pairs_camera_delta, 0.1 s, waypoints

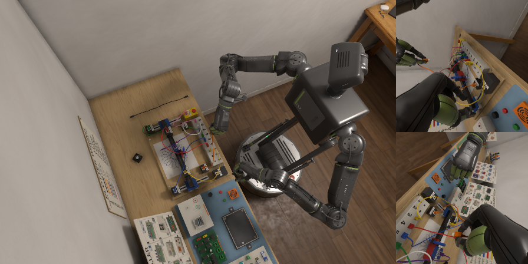R 63 -8 1264, -57 38 73, 23 93 -30, 0, tips 14 37 124, 16 59 125, 7 45 62, -10 43 56, -22 42 51. L 177 207 1285, -63 53 56, 41 85 -33, 7, tips 15 -31 124, 15 -62 125, 7 -44 75, -10 -40 66, -22 -39 59. Base. Camera 1424, 3 -38 -92

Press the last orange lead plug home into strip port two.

R: position x=+10 y=+11 z=+69 rotation rx=-3.5 ry=-2.9 rz=-7.8 thumb thumb_x=+3 thumb_y=+12 thumb_z=-4 index index_x=+2 index_y=-11 index_z=-3 middle middle_x=+0 middle_y=+0 middle_z=+1 ring ring_x=+0 ring_y=+0 ring_z=+0 little little_x=+1 little_y=+0 little_z=+0 | L: position x=+5 y=+3 z=-3 rotation rx=+0.5 ry=+0.4 rz=-0.3 grip=+1 thumb thumb_x=+0 thumb_y=+1 thumb_z=+0 index index_x=+0 index_y=+0 index_z=+0 middle middle_x=+0 middle_y=+0 middle_z=-1 ring ring_x=+0 ring_y=+0 ring_z=+0 little little_x=+1 little_y=+0 little_z=-2 | base forward=+0 left=+0 turn_left=+0.0
